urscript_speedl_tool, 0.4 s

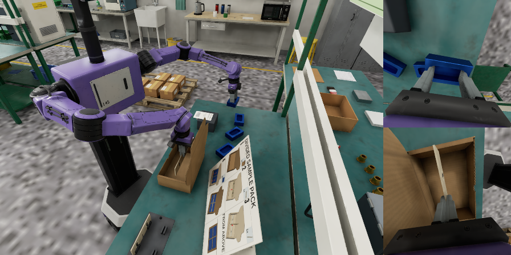R -43 694 658, 0 100 1, -95 0 31, 2. L 278 700 1155, 11 99 -5, 42 0 91, 59. Base. Camera 820, 0 63 77, 100 0 0

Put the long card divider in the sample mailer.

speedl(in_tool([0.001, 0.001, 0.113, 0.00, 0.00, 0.00]), a=5) # right
rq_move(255) # right
speedl(in_tool([0.000, 0.000, 0.000, 0.00, 0.00, 0.00]), a=5) # left
rq_move(68) # left
set_base([0.000, 0.000, 0.000])
